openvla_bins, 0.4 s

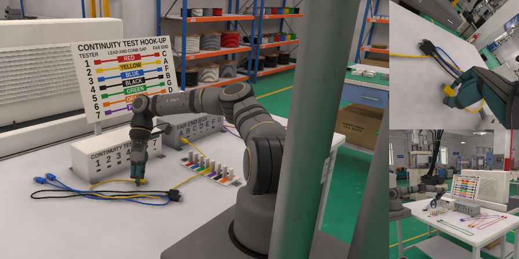R -160 146 1001, -3 93 37, -17 36 -92, 14, tips 12 21 105, 13 58 106, 5 36 62. Base. Camera 525, 3 -93 -37

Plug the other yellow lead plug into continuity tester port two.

128 128 128 128 128 128 13 129 134 128 129 123 128 128 128 128 128 128 128
